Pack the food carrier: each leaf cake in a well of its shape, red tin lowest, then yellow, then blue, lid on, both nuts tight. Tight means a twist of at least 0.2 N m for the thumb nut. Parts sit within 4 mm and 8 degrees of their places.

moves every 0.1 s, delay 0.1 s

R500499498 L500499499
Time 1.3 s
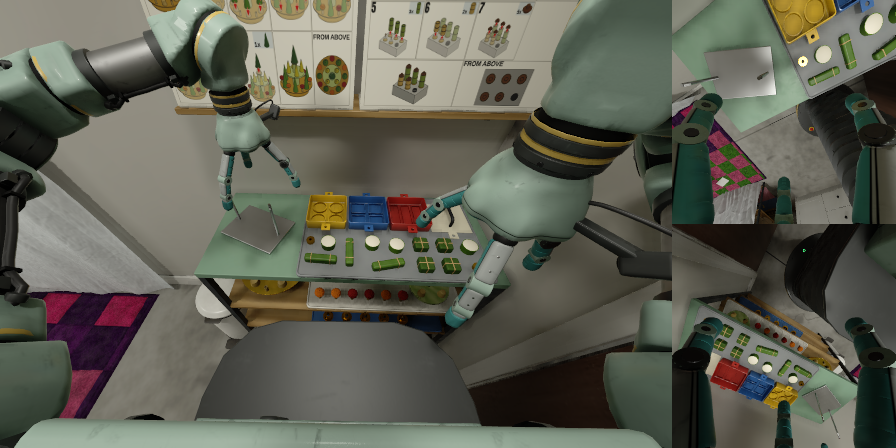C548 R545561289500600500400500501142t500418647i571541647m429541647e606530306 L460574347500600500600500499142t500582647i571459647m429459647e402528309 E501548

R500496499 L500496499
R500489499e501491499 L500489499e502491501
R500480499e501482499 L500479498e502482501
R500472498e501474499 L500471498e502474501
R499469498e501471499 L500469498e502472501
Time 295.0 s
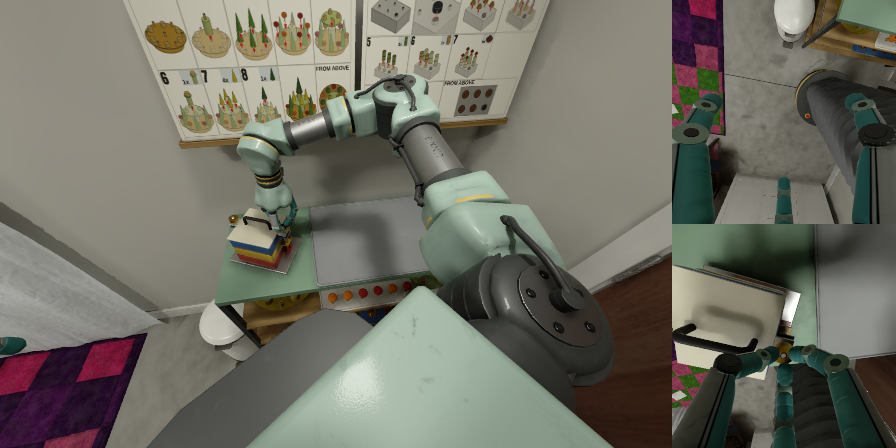C549 R464617355499600500581500442012t500485646i513508647m489507646e533540357 L393573250500600500564500577142t500582647i571459647m429459647e370532186 E461548

R501504500501570499500m492498503
R501504500500571499500m491498503
R501504501500571500500
R501504501500571500500
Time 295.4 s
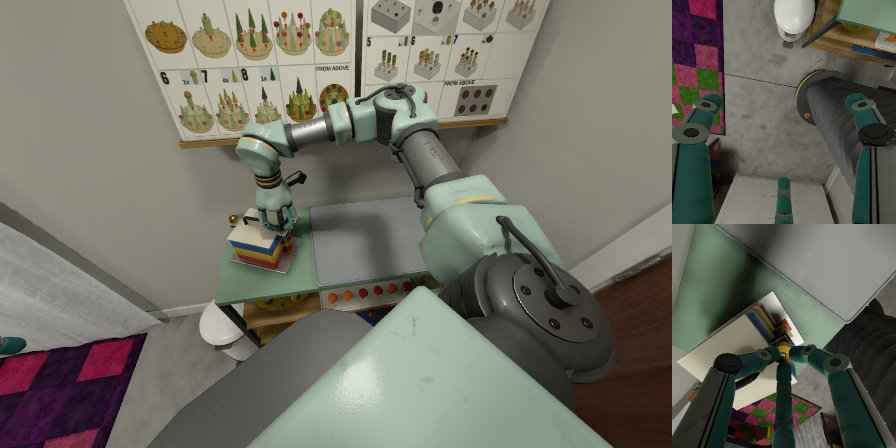C549 R464617355500600500512500401012t500485646i513508647m489506646e533544358 L393573250500600500564500577142t500582647i571459647m429459647e370532187 E461548

R502504501501570500500m490500504e500513501
R502504501500570499500e497511500
R502504501500571499500
R502504501500567499500m490501504
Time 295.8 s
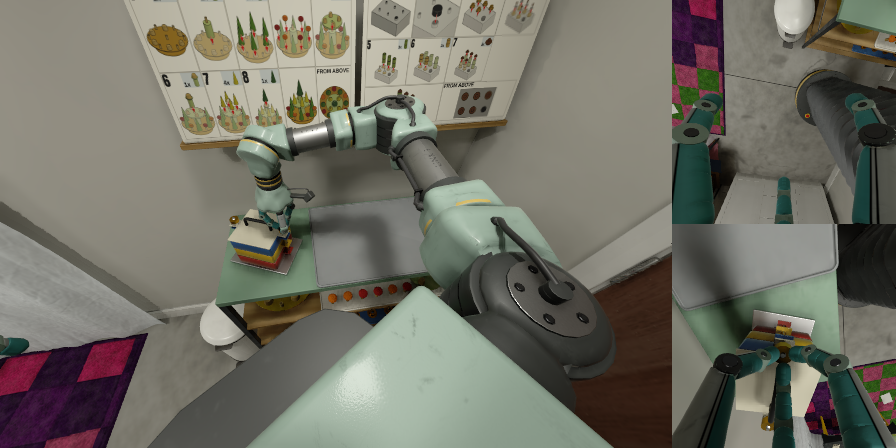C549 R464618355500600500435500424012t500485646i513508647m488506646e534549358 L393574250500600500564500577142t500582647i571459647m429459647e370532186 E461548

R503504501500548499500
R503504501500526499500m489502504
Rm489503504
hold
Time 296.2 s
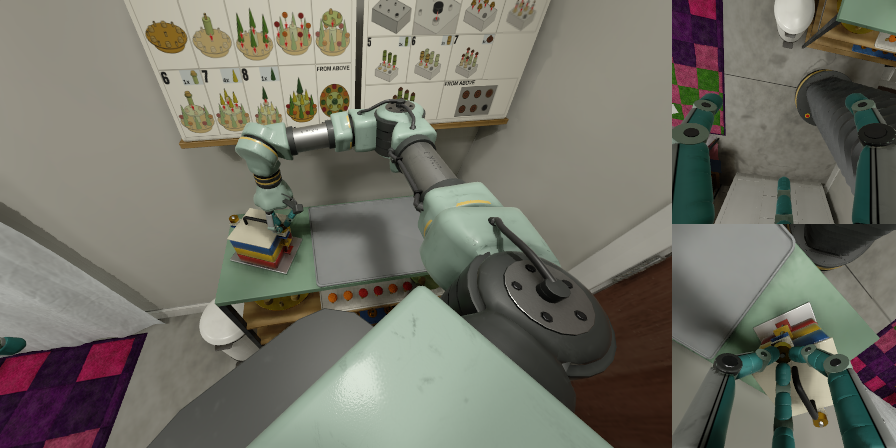C549 R464617355500600500406500466012t500485646i513508647m488506646e534551358 L393573250500600500564500577142t500582647i571459647m429459647e370532186 E461548

Rm489503504
Rm489503504
R502499501m489504504
R502494501500497500500
R502493501500478500500
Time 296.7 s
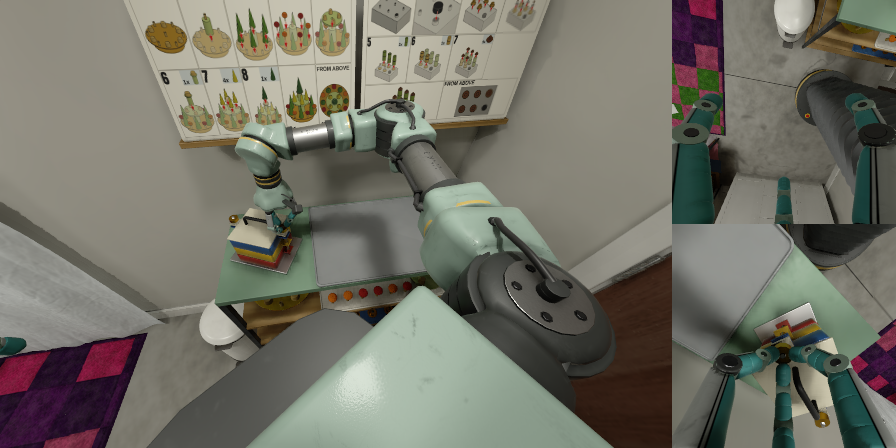C549 R464617355500600500406500467014t500485646i513508647m485507647e534551358 L393573250500600500564500577142t500582647i571459647m429459647e370532186 E461548

R502494500500456500500m501501500
R502496499500439500500m507499498
R502498498500432500500m509498497
R501498499500431500500
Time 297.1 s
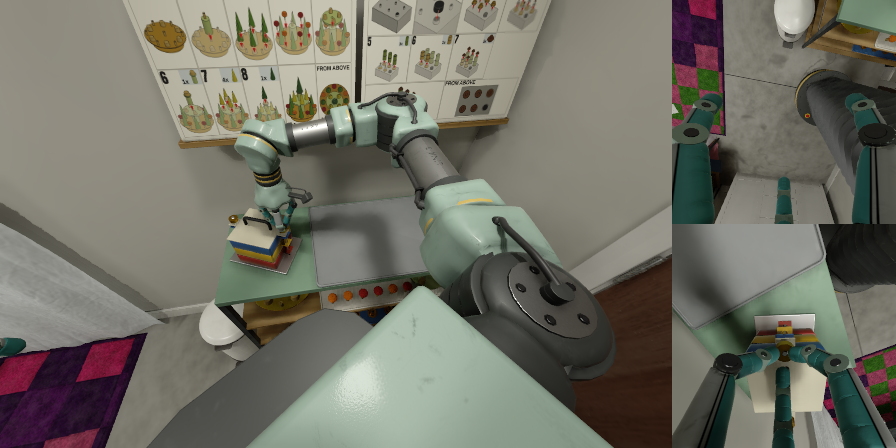C549 R464616354500600500435500424017t500485646i513508647m482509649e534548357 L393573250500600500564500577142t500582647i571459647m429459647e370532186 E461548

R501499499500431500500
R501499500500431500500
R501499500500431500500
R501498499500431500500
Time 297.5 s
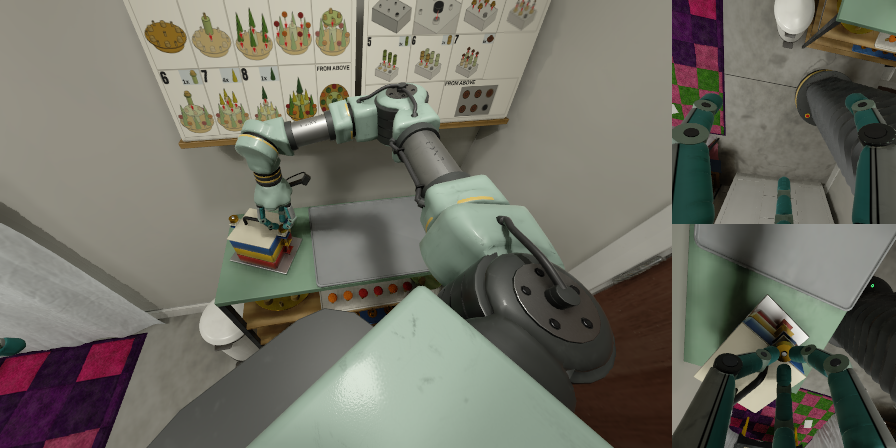C549 R464616355500600501512501401014t500485646i513508647m487508647e534544357 L393573250500600500564500577142t500582647i571459647m429459647e370532186 E461548

R501499499500431500500
R501499499500431500500
R501499499499431500500
R501498500499431500500
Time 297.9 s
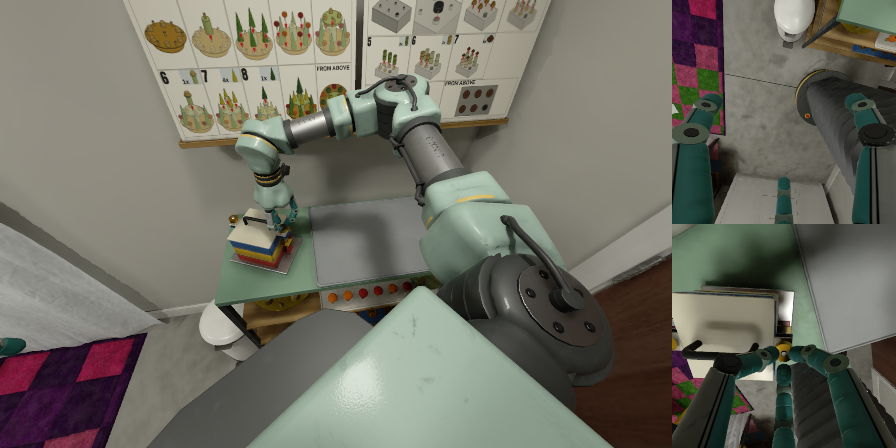C549 R464616354500600501581500442014t500485646i513508647m487508647e533540357 L393573250500600500564500577142t500582647i571459647m429459647e370532186 E461548

R501498500500431500500
R501499499500430501500
R501499499500430501500
R502499499499431500500
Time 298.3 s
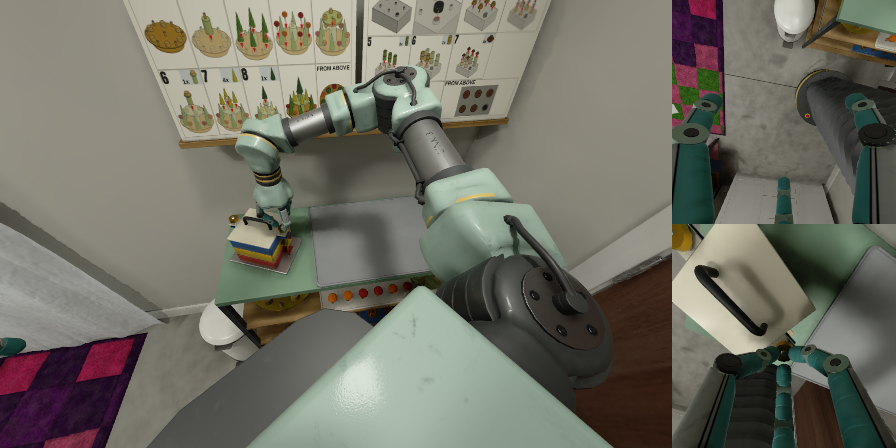C549 R464616354500600500598500521014t500485646i513508647m487508647e532537356 L393573250500600500564500577142t500582647i571459647m429459647e370532186 E461548

R502499500500431500500
R501499500500431500500
R501499500500431501500
R501499499500431500500
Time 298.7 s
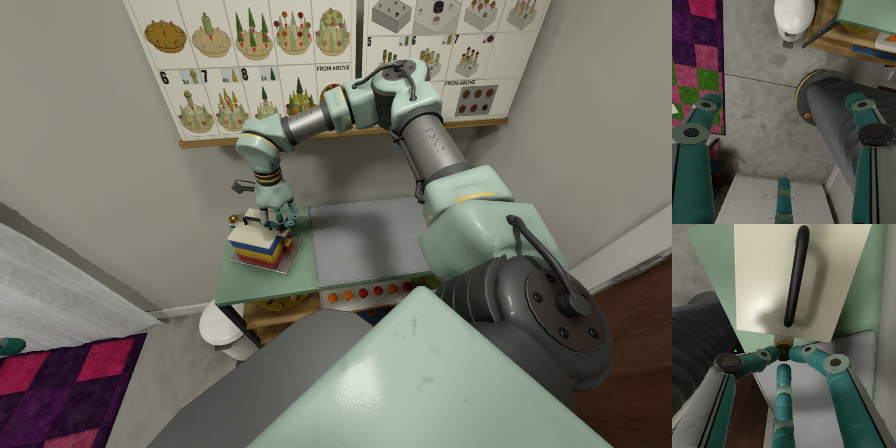C549 R464616355500600500550500587014t500485646i513508647m487508647e532535356 L393573250500600500564500577142t500582647i571459647m429459647e370532186 E461548

R501498499500431500500
R501498499500430500500
R501499499499434500500e494493498
R501505499499454500500
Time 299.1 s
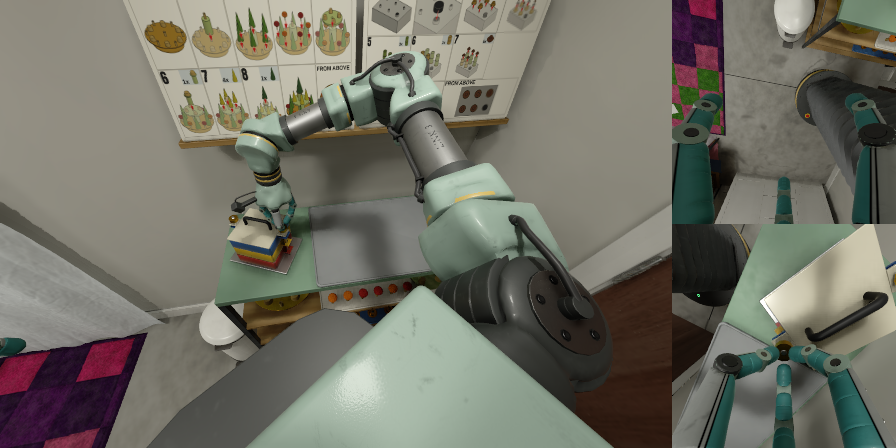C549 R464615354500600500470500595014t500485646i513508647m487508647e531533355 L393573250500600500564500577142t500582647i571459647m429459647e370532186 E461548

R501509500500480500500
R501509500500516500500
R501505500500544500500
R502503499500562500500
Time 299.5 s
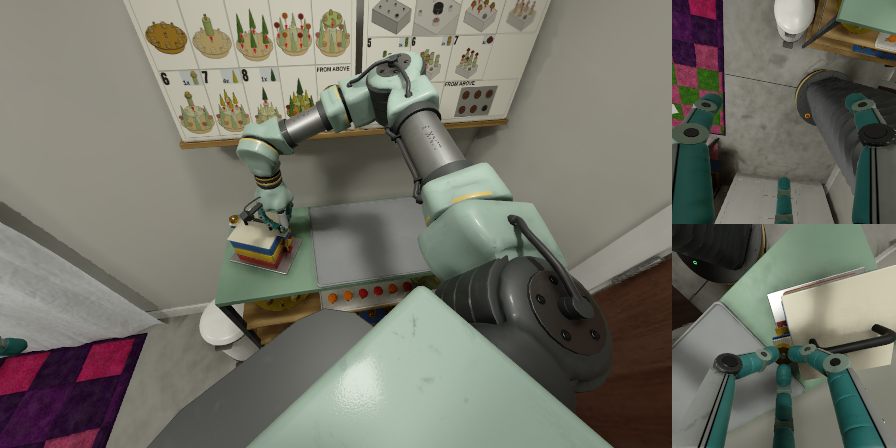C549 R464618355500600500454500589014t500485646i513506646m487508647e530533355 L393574250500600500564500577142t500582647i571459647m429459647e370532186 E461548

R502503499500568500500
R502503499500570500500
R502503499500570500500i500502501
R502503499500571500500i500503501m501498500
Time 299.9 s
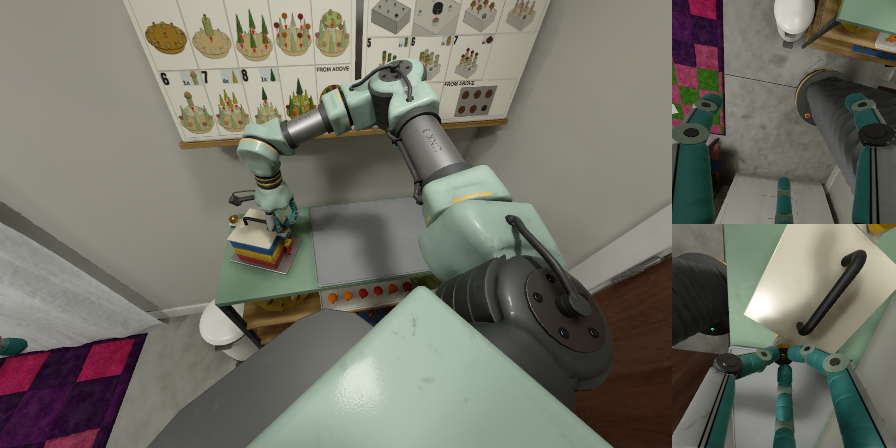C549 R464618355500600500531500595014t500485646i513506646m487509647e531535356 L393574250500600500564500577142t500582647i571459647m429459647e370532186 E461548

R502503499500571500500
R502503499499571500500m501497500
R502503499499570500500i501503501
R502503499500570500500
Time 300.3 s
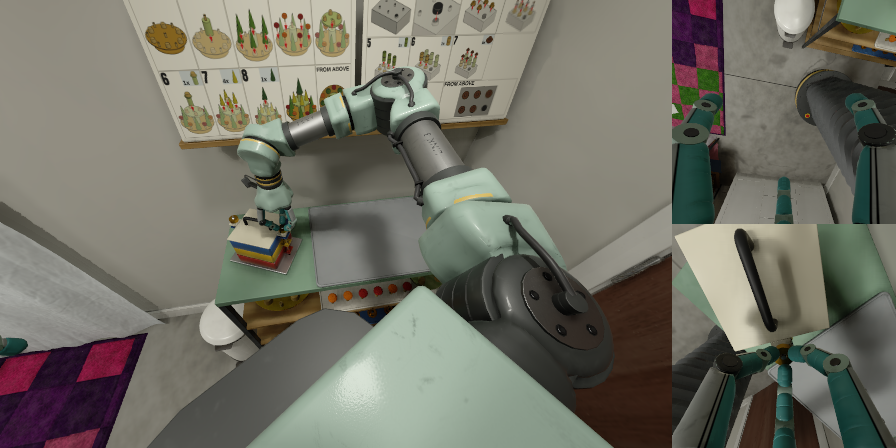C549 R464618355499600500591501541014t500485646i513507646m487509647e532538357 L393574250500600500564500577142t500582647i571459647m429459647e370532186 E461548

R502503499500570500500i500503500e499509501
R501503499500571500500m500496499
R501503499500571500500
R501503500500571500500i500503501
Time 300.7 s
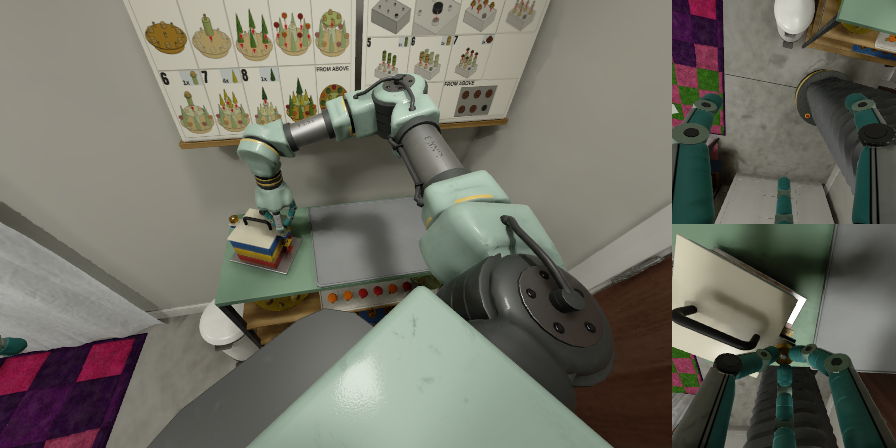C549 R464618355500600500592501460014t500485646i514507646m487508646e532540357 L393573250500600500564500577142t500582647i571459647m429459647e370532186 E461548

R501503500500570500500
R501503500500570500500
R501503500500570500500m500497500
R501503499500571500500
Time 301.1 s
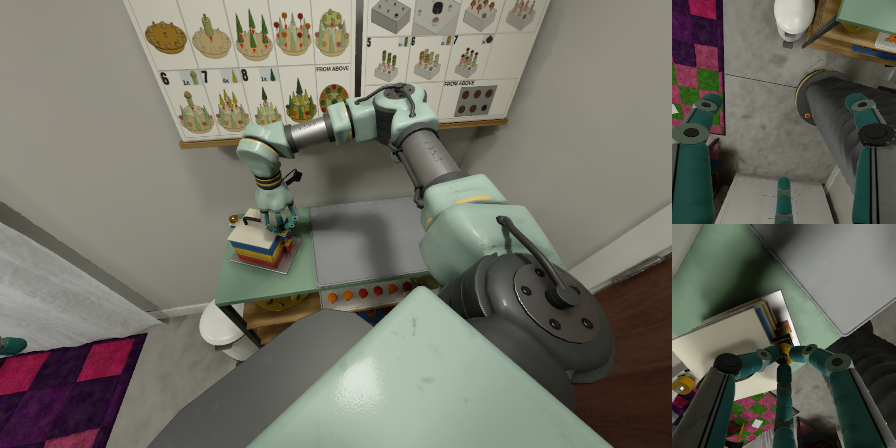C549 R464618355500600500532500405014t500485646i513508646m487507646e533544358 L393573250500600500564500577142t500582647i571459647m429459647e370532186 E461548

R502503500500571500500
R502503500500571500500i499502501
R502503500500570500500t500499501i499502502
R502503500500570500500
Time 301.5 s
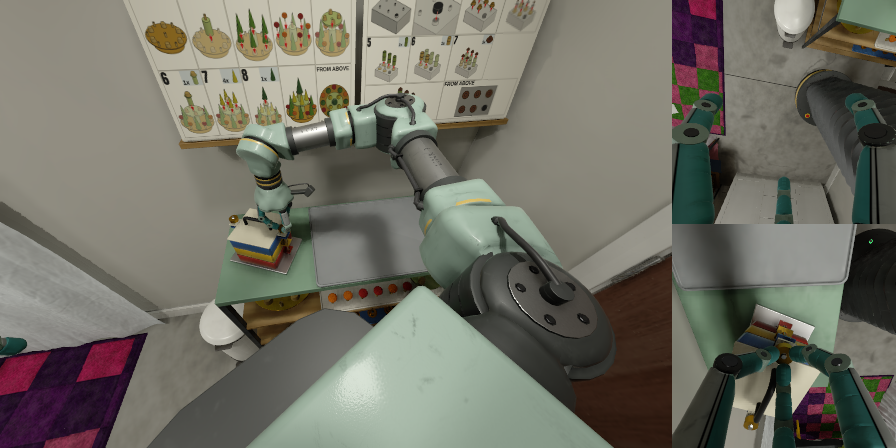C549 R464618355500600500452500412014t500485646i513508646m487507646e534548358 L393573250500600500564500577142t500582647i571459647m429459647e370532186 E461548

R502502500500567499500
R502498500500548499500m500499500
R501493500500522500500i500503501
R501492500501486500500m501500500
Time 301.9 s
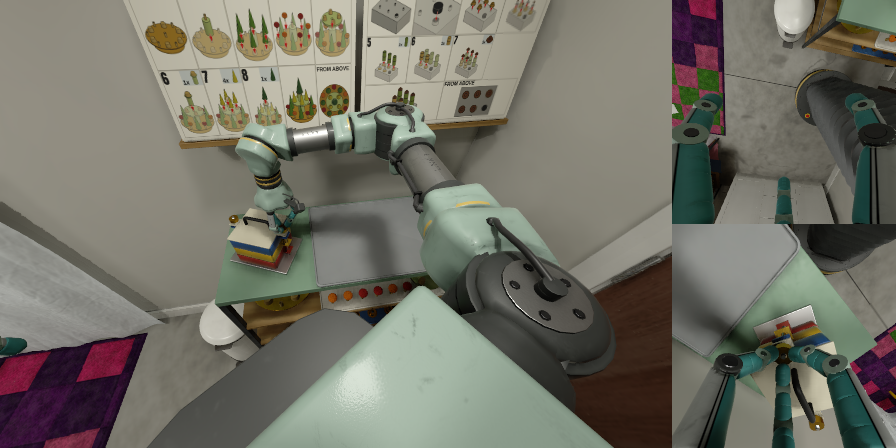C549 R464618355501600500407501463014t500484647i512508647m486506647e534552358 L393573250500600500564500577142t500582647i571459647m429459647e370532186 E461548

R502493500501457501500t500501500i501500500
R502497499500439500500t500501499i501498499m500502500
R502498499500433500500e495484499
R501499499500432500500m500501500
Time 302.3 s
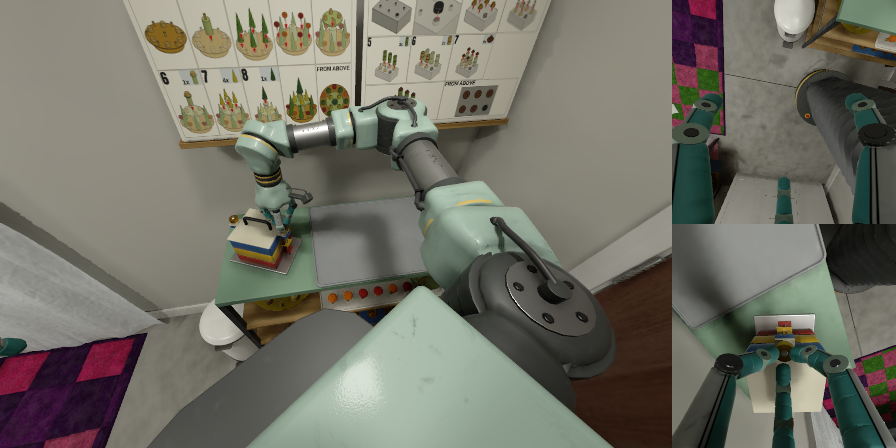C549 R464616354500600500435500424014t500485647i513508647m487507647e535549358 L393573250500600500564500577142t500582647i571459647m429459647e370532186 E461548

R501498500500431500500
R501499500500431500500
R501498499500431500500
R501498499500431500500
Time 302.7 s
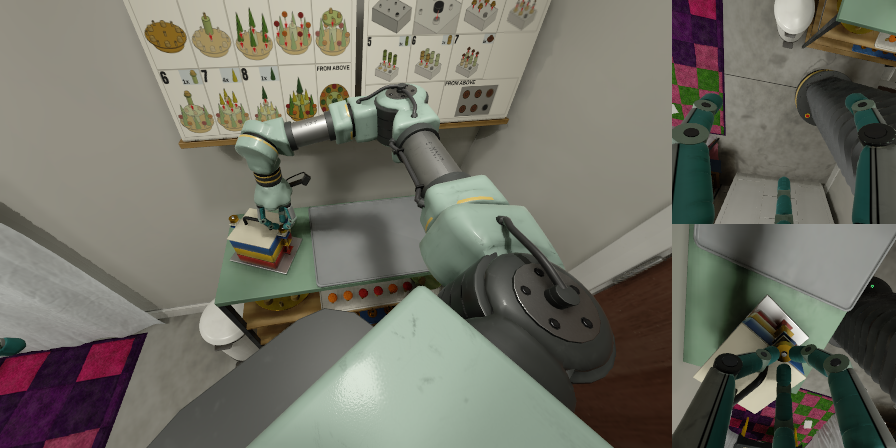C549 R464616355500600501512501401014t500485646i513508647m487507647e534544357 L393573250500600500564500577142t500582647i571459647m429459647e370532186 E461548

R501499499500431500500
R501499499499431500500
R501499500499431500500
R501499500499431500500
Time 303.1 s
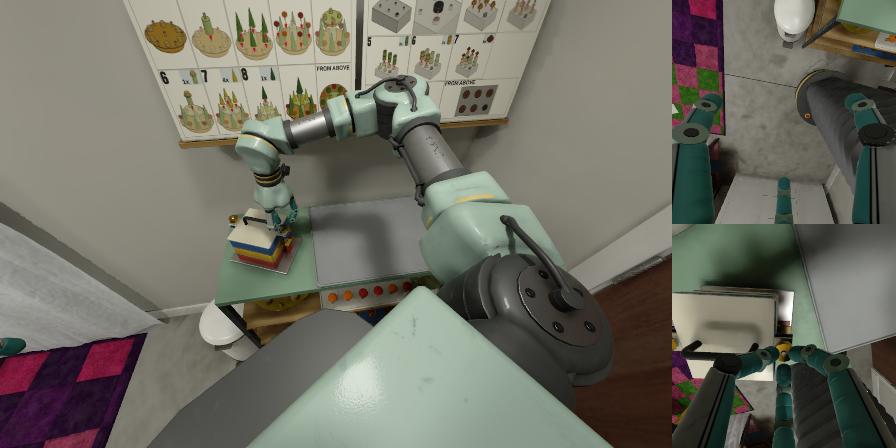C549 R464616354500600500581500442014t500485646i513508647m487507647e533541357 L393573250500600500564500577142t500582647i571459647m429459647e370532186 E461548

R501498500500430501500
R501499499500431501500
R501498499500431501500
R501499499500431500500
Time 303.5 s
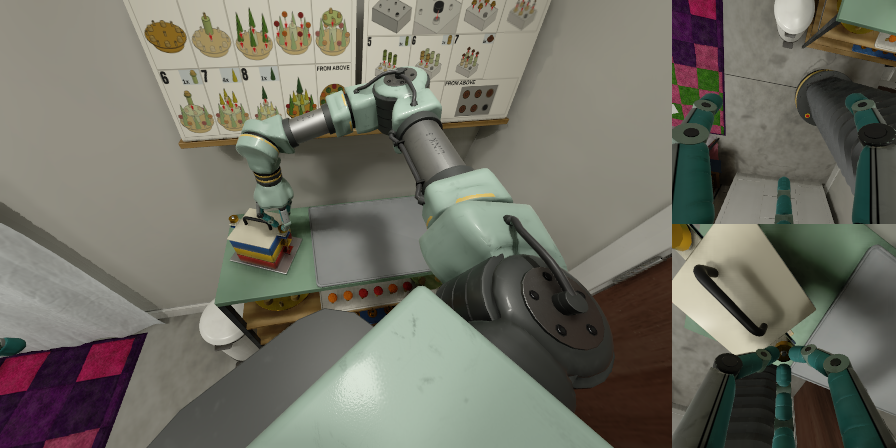C549 R464616354500600500598500521014t500485646i513508647m487507647e533538356 L393573250500600500564500577142t500582647i571459647m429459647e370532186 E461548

R501499499500430500500
R501499500500431500500
R501498500500431500500
R502499500500431500500
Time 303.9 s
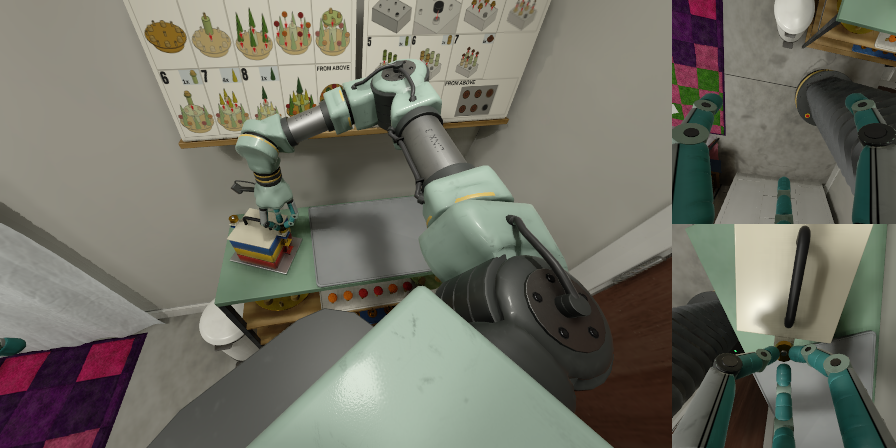C549 R464616355500600500550500586014t500485646i513508647m487507647e532535356 L393573250500600500564500577142t500582647i571459647m429459647e370532186 E461548

R501499499499431500500
R501499499499431500500
R501498499500434500500
R502499499500454500500
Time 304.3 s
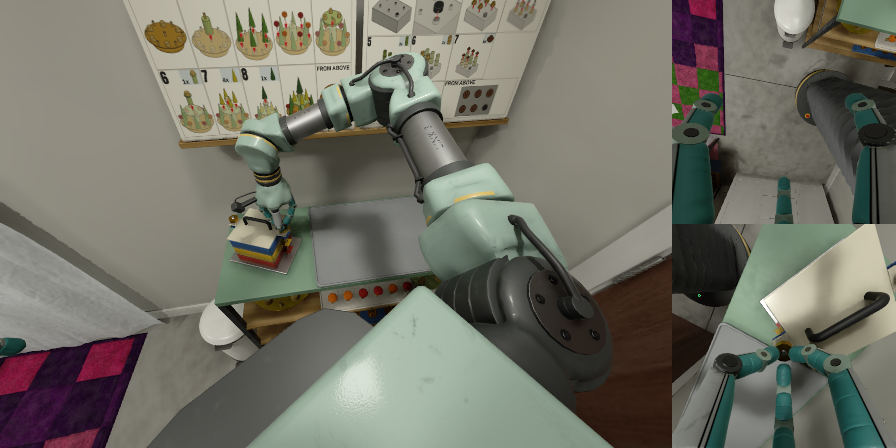C549 R464616354500600499470501595014t500485646i513508647m487507647e531533355 L393573250500600500564500577142t500582647i571459647m429459647e370532186 E461548

R501499499500476500500
hold
hold
hold
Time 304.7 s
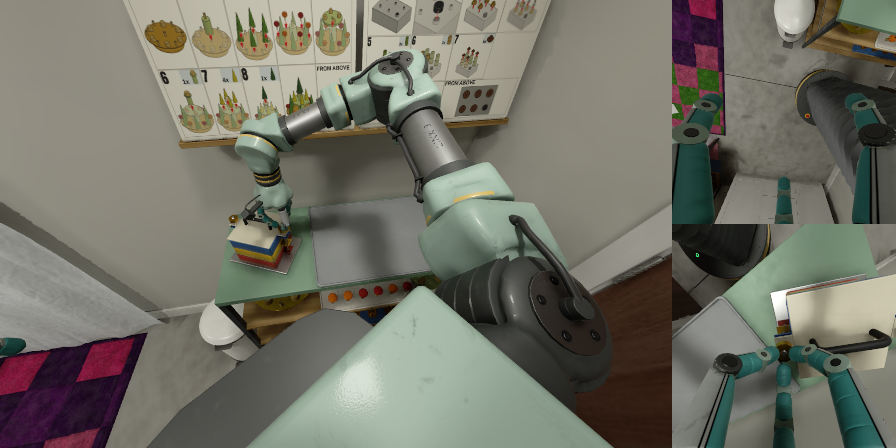C549 R464616354501600500443501582014t500485646i513508647m487507647e530532355 L393573250500600500564500577142t500582647i571459647m429459647e370532186 E461548

R502504500
R502509500500504500500
R502509500500523500500
R501505499500545500500
R502503499500561500500e499506501
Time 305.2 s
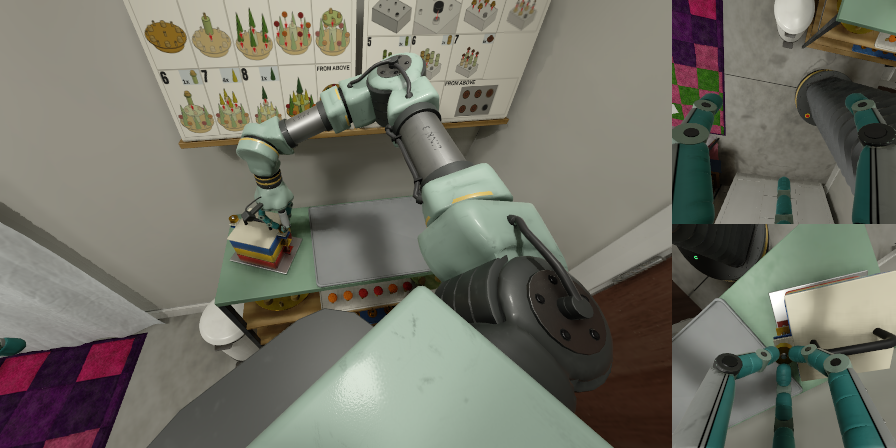C549 R464618355500600500449500586013t500485646i513507646m487507647e530533355 L393573250500600500564500577142t500582647i571459647m429459647e370532186 E461548

R502503499500568500500
R502503499500570500500
R502503499500570500500i500502501
R502503499500570500500t500499501
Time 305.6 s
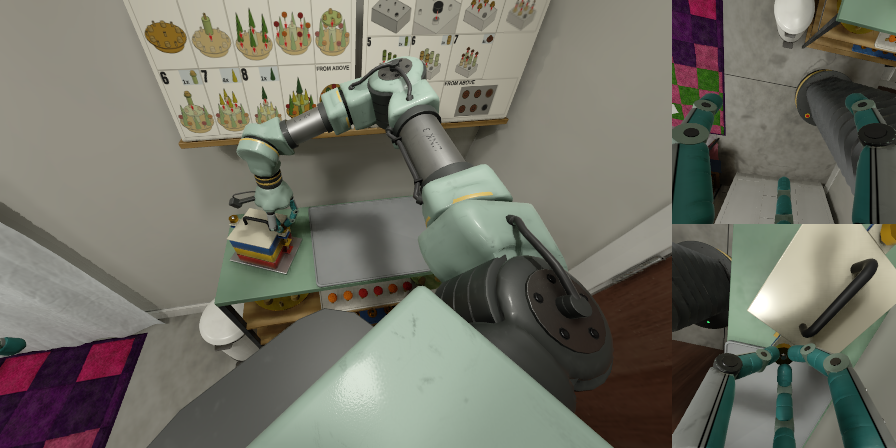C549 R464618355500600500522500598014t500485646i513506646m487508647e531535356 L393573250500600500564500577142t500582647i571459647m429459647e370532186 E461548

R502503499500570500500i500503501m500498500
R502503499500570500500
R502503499500570500500
R501503499500570500500i500503501
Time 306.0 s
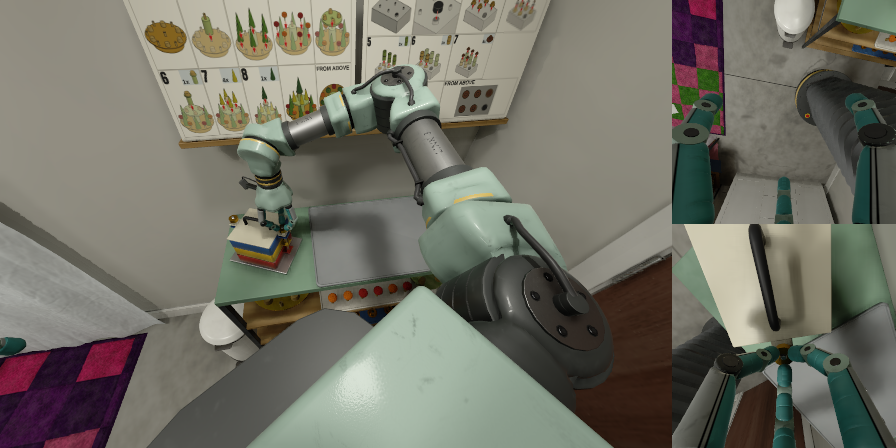C549 R464618355500600500587500550014t500485647i513506646m487509647e532537357 L393573250500600500564500577142t500582647i571459647m429459647e370532186 E461548

R501503499500570500500
R501503499500570500500i500504501m500497500
R502503499500570500500
R502503499500570500500
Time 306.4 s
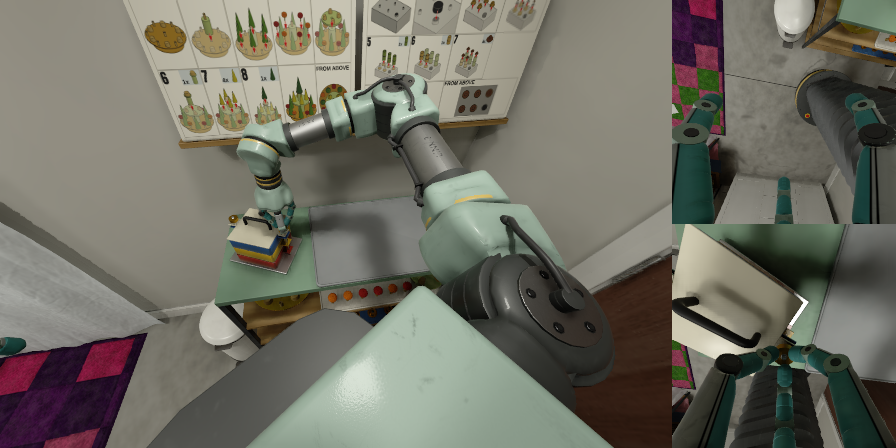C549 R464618355500600501595500469014t500485647i513507647m487509647e532541357 L393573250500600500564500577142t500582647i571459647m429459647e370532186 E461548

R502503499500570500500
R501503499500570500500m500497500
R501503499500570500500
R501503499500570500500t500500499
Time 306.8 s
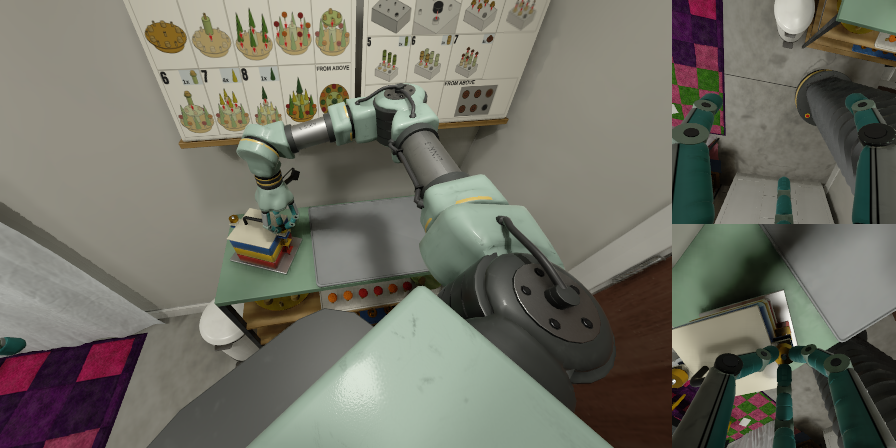C549 R464618355500600501541501409014t500485647i513508647m487508647e533545358 L393573250500600500564500577142t500582647i571459647m429459647e370532186 E461548

R501503499500570500500
R501503500500570500500e499513501
R502503500500570500500
R502503500500570500500
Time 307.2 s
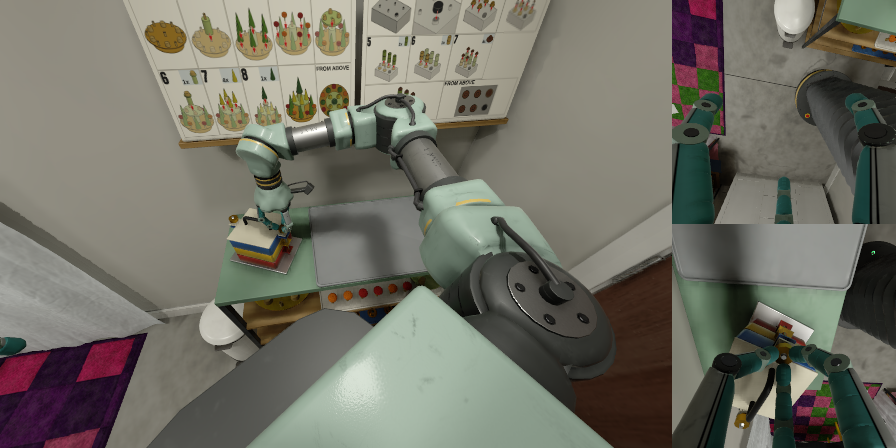C549 R464618355500600500461500408014t500485646i513508646m487507647e534549358 L393573250500600500564500577142t500582647i571459647m429459647e370532186 E461548

R502502500500566500500
R502497499500547500500
R502493500500521499500
R501492499500486500500i500502501
